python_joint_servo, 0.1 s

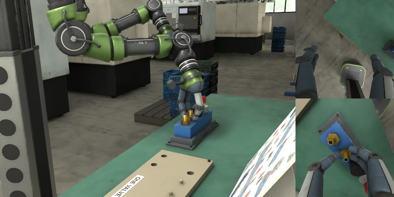R joints -16 6 83 -40 -83 -98, 516 -165 79, 0 0 -100, -45 89 0, 18, tips 0 -18 145, 12 17 146, -12 19 147. L joints 12 -4 116 40 -95 84, 506 236 219, 37 7 -93, 8 -100 -4, 126, tips 0 75 145, 12 -74 147, -12 -74 147. Torso joints 831. Base. Camera 376 -1107 397, 0 97 -26, 100 -1 -3
right.servo_j([-0.286, 0.107, 1.454, -0.691, -1.443, -1.707])
right.gripper.move(0.018)
right.move_thumb(0.000, -0.018, 0.145)
right.move_index(0.012, 0.017, 0.146)
right.move_middle(-0.012, 0.019, 0.147)
left.servo_j([0.205, -0.071, 2.026, 0.700, -1.649, 1.469])
left.gripper.move(0.126)
left.move_thumb(0.000, 0.075, 0.145)
left.move_index(0.012, -0.074, 0.147)
left.move_middle(-0.012, -0.074, 0.147)
torso.move(0.831)
base.move(0.000, 0.000, 0.000)

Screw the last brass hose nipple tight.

right.servo_j([-0.286, 0.108, 1.456, -0.690, -1.441, -1.717])
right.gripper.move(0.004)
right.move_thumb(0.000, -0.015, 0.144)
right.move_index(0.012, 0.016, 0.146)
right.move_middle(-0.012, 0.016, 0.146)
